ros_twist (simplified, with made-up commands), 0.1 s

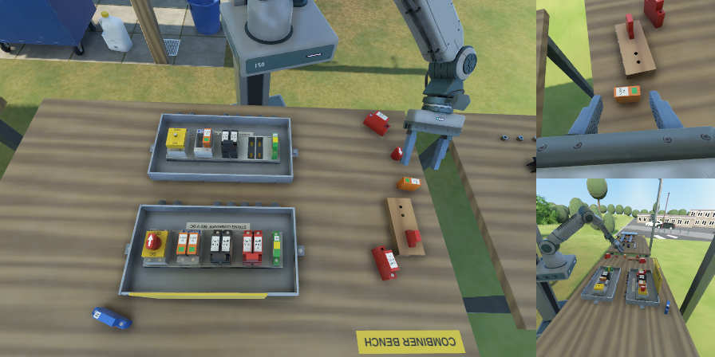R 679 189 78, 64 -31 -70, -44 -90 0, 62. Base. Camera 862 -293 606, -42 18 -89, 31 95 5

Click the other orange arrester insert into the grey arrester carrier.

twist: {linear: {x: 0.057, y: -0.036, z: -0.105}, angular: {x: 0.00, y: 0.00, z: 0.00}}
gripper: {position: 0.062}
cmd_vel: {linear: {x: 0.000, y: 0.000}, angular: {z: 0.00}}
